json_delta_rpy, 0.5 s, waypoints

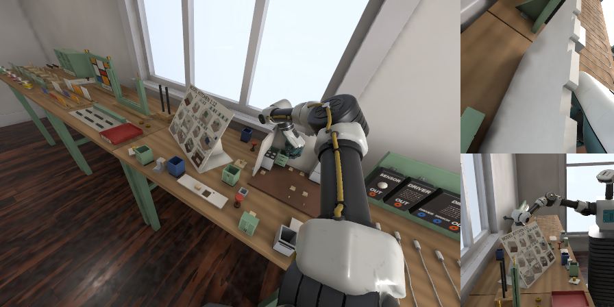R 318 -713 92, 0 -3 -100, -98 -17 0, 0, tips 15 38 124, 24 52 126, 6 54 125, -10 43 56, -22 42 51. Base. Head -45 30. Camera 146 -70 503, 51 -61 -61, -70 -71 13

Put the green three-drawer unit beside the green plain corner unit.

{"arm": {"position": {"x": -0.8, "y": 0.3, "z": -10.7}, "rotation": {"roll": 0.0, "pitch": -0.1, "yaw": 0.0}, "thumb": {"thumb_x": 0.9, "thumb_y": 9.1, "thumb_z": -3.2}, "index": {"index_x": -1.4, "index_y": -5.2, "index_z": -2.0}, "middle": {"middle_x": -0.7, "middle_y": -3.3, "middle_z": -2.5}, "ring": {"ring_x": -0.1, "ring_y": 0.3, "ring_z": -0.4}, "little": {"little_x": 0.6, "little_y": -0.5, "little_z": 0.5}}, "base": {"forward": -0.1, "left": 0.0, "turn_left": 0.0}, "head": {"pan": 0.9, "tilt": 0.2}}
